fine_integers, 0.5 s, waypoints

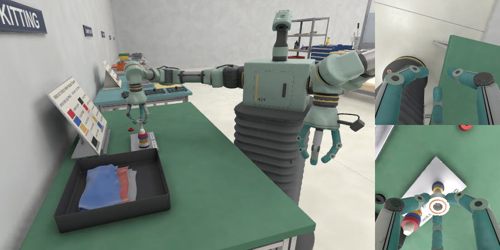R 406 -544 106, 0 0 -100, -87 50 -1, 33, tips 0 -23 146, 20 13 146, -24 13 146. L 468 220 140, 17 0 -99, 99 0 17, 38, tips 0 27 146, 23 -13 146, -23 -13 146. Base. Camera 1137 245 481, -77 -53 -37, -55 83 -5
40622,-54386,10560,-15737,27167,-76,3344,0,-2306,14607,2034,1255,14578,-2374,1327,14614,46767,22021,14001,21346,21310,1881,3759,0,2712,14618,2296,-1307,14638,-2344,-1308,14612,0,0,0

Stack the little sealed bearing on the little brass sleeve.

40624,-54376,9351,-15726,27171,-85,1874,0,-1330,14211,688,530,13918,-873,635,14015,46772,22018,13999,21342,21305,1898,3749,0,2765,14599,2290,-1301,14643,-2356,-1305,14606,6,1,0
